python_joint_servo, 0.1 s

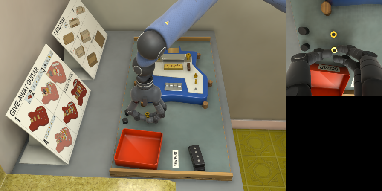R joints 113 16 -118 93 -68 22 -31, 805 -8 35, -1 0 -100, -96 -29 1, 4, tips 0 -16 159, 15 15 161, -15 6 158. Torso joints 545. Base. Camera 490 762 911, 29 -68 -67, -93 -35 -5
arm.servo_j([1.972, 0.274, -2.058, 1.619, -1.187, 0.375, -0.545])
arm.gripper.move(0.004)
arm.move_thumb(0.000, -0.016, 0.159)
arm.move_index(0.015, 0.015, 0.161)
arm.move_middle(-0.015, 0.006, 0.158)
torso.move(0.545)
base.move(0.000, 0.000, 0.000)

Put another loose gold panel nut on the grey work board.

arm.servo_j([1.957, 0.277, -2.062, 1.624, -1.174, 0.355, -0.542])
arm.gripper.move(0.000)
arm.move_thumb(0.000, -0.012, 0.157)
arm.move_index(0.015, 0.008, 0.157)
torso.move(0.546)
